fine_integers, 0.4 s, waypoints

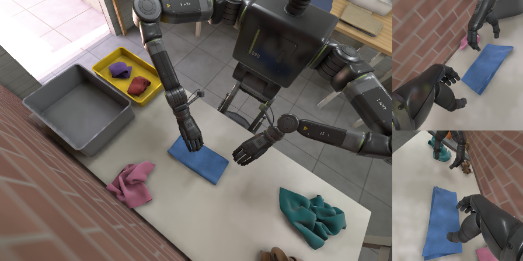R 438 -63 117, 3 7 -100, 36 93 8, 69, tips 15 5 124, 21 89 125, 4 89 125, -13 90 122, -27 90 109. L 374 140 148, 14 -6 -99, -91 38 -15, 50, tips 15 -14 124, 21 -79 125, 4 -79 125, -13 -80 122, -27 -82 110. Base. Camera 721 93 892, -38 -20 -90, -59 80 7
43826,-6349,11655,5802,30735,1197,6929,1507,467,12447,2124,8892,12518,378,8899,12515,-1266,8962,12159,-2732,9033,10879,37365,13957,14787,-16948,25435,-1926,4978,1458,-1445,12412,2137,-7919,12521,362,-7927,12514,-1288,-7965,12160,-2710,-8176,10953,0,0,0

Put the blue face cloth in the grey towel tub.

44722,-4486,9914,3245,31218,921,7519,1507,148,12448,2125,9135,12519,377,9142,12515,-1267,9204,12159,-2773,9278,10760,37382,13986,14772,-16945,25427,-1922,4997,1470,-1419,12412,2134,-7940,12523,365,-7935,12510,-1285,-7985,12163,-2714,-8190,10951,-9,-15,1
